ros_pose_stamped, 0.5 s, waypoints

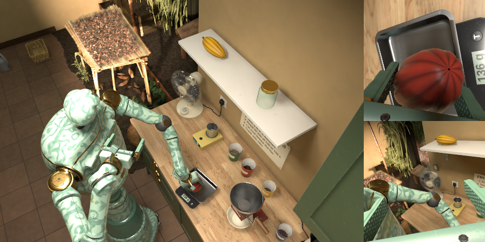R 285 -84 850, -1 98 -21, 100 1 3, 110. L 501 155 101, 40 13 -91, -78 -47 -41, 72. Camera 685 -661 1787, -19 60 -78, 97 26 -3
right_pose: {position: {x: 0.2853, y: -0.0839, z: 0.8499}, orientation: {x: -0.539, y: -0.560, z: -0.450, w: 0.440}}
right_gripper: {position: 0.1100}
left_pose: {position: {x: 0.5013, y: 0.1553, z: 0.1010}, orientation: {x: -0.844, y: 0.491, z: -0.143, w: 0.159}}
left_gripper: {position: 0.0721}

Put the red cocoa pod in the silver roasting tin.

right_pose: {position: {x: 0.2850, y: -0.0838, z: 0.8500}, orientation: {x: -0.539, y: -0.560, z: -0.450, w: 0.440}}
left_pose: {position: {x: 0.5007, y: 0.1796, z: 0.0770}, orientation: {x: -0.844, y: 0.492, z: -0.142, w: 0.159}}
left_gripper: {position: 0.0698}
